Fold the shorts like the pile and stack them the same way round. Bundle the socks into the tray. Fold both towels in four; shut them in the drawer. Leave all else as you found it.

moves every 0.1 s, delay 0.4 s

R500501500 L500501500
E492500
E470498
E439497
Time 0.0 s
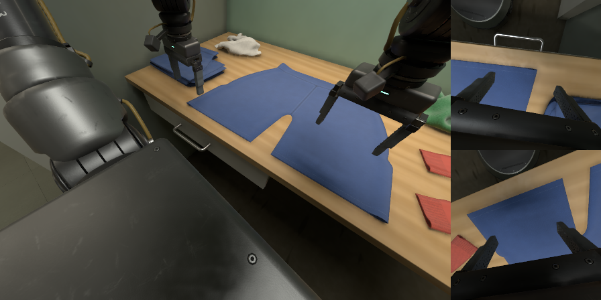C553 R564568310500600500432500573110e566478243 L470574370500600500432500573110e415491341 E547553

E405495
E375493
E354492
E344491
E344491
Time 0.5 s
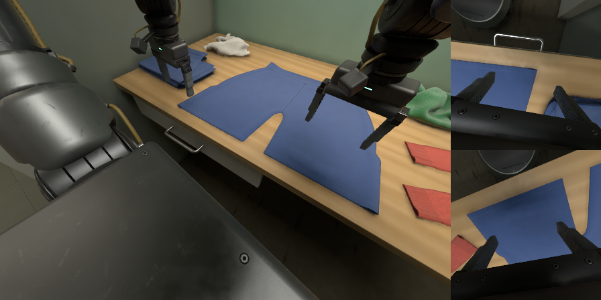C552 R552568319500600500422500563110e564478252 L451574365500600500422500563110e401491328 E539552

E358492
E382494
E414496
hold
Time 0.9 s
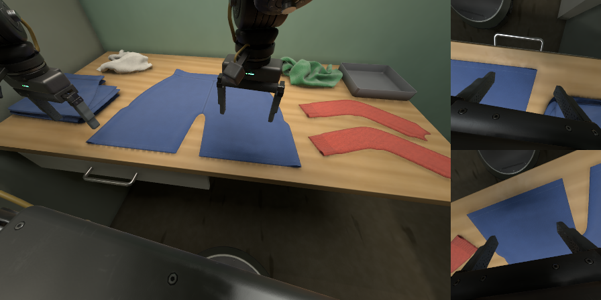C550 R495569333500600500400500509110e541479285 L385575315500600500400500509110e364491257 E505550

hold
hold
hold
hold
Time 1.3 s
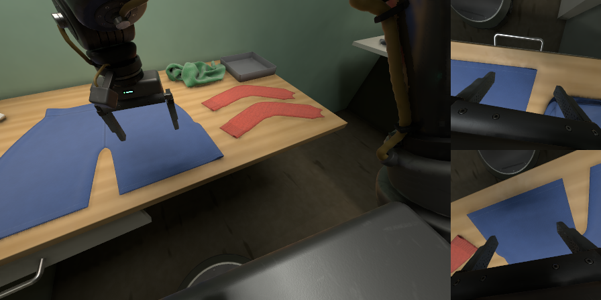C549 R448569320500600500408500461110e512479298 L359575252500600500408500461110e368492191 E477549

hold
hold
R501500500 L501500500
R501497500e500496500 L501497500e500496500
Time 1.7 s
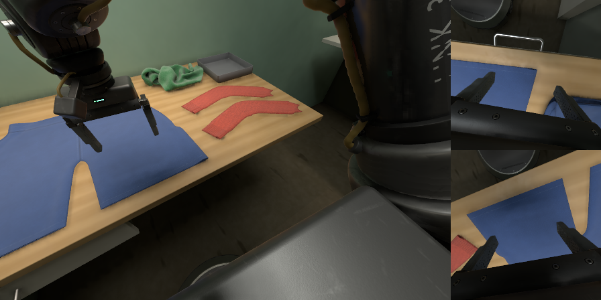C549 R443569317500600500410500457110e508479299 L358575246500600500410500457110e370492185 E474549

R500492500e500491500 L500492500e500491500
R500487500e500486500 L500487500e500486500
R500483500e500482500 L500482500e500482500
R500477500e501478499 L500477500e501477500
R500472500e501476498 L500472500e503474500
R501475500e501476499 L501475500e502476500
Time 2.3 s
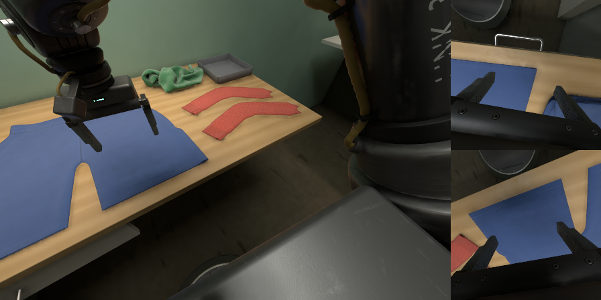C549 R443569317500600500410500457110e508479299 L358575246500600500410500457110e370492185 E474549

R501479500e500478500 L501478500e500478500
R500480500e500478501 L500480500e499479500
R500479500e500478500 L499479500e500478500
R500478500e500478500 L500478500e500478500
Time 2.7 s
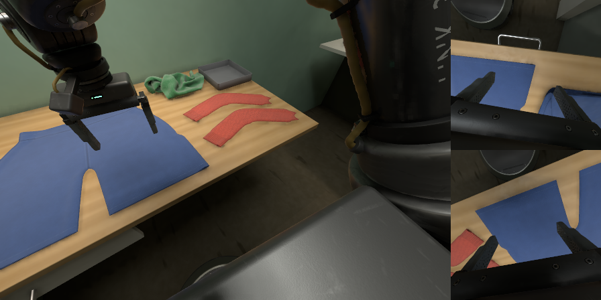C549 R443567317500600500410500457110e509478298 L358573246500600500410500457110e371491185 E474549

R501479500e500478500 L501479500e500478500
R501479500e500478500 L501479500e500478500
R500480500e500478500 L500480500e500479500
R500479500e500478500 L500479500e500478500
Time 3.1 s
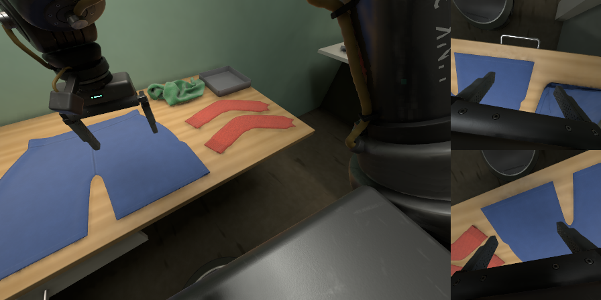C549 R443567317500600500410500457110e509478298 L358574246500600500410500457110e371491185 E474549

R500479500e500478500 L500478500e500478500
R500480500e500478500 L500480500e500479500
R500480500e500479500 L501480500e500479500
R500480500e500479500 L501480500e500479500
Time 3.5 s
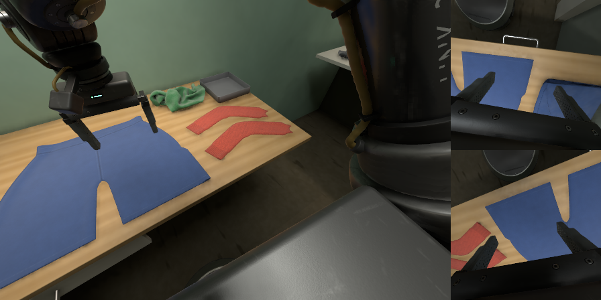C549 R443567317500600500410500457110e509478298 L358574246500600500410500457110e371491185 E474549

R500480500e500479501 L500480500e500479500
R501480500e500478500 L500480500e500478500
R501479500e500478500 L500479500e500478500
R501479500e500478500 L500479500e500479500
